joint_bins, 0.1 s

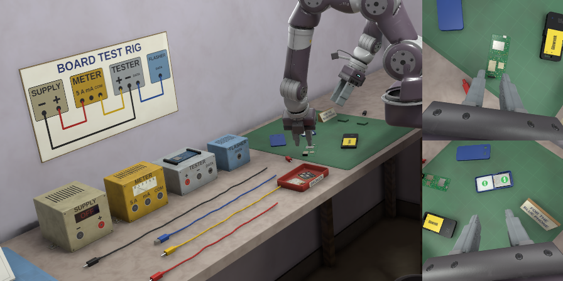R joints 10 1 66 94 -86 -28 -144, 426 -148 100, 39 41 -82, 71 -70 -1, 45. L joints 10 23 45 100 77 27 25, 404 147 56, 16 -42 -89, -94 -34 -1, 28. Torso joints 719. Base. Camera -439 1610 686, 60 -72 -33, -79 -60 -12

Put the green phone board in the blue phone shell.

128 128 128 128 128 128 128 122 126 130 130 124 132 127 126 76 128 128 128 128
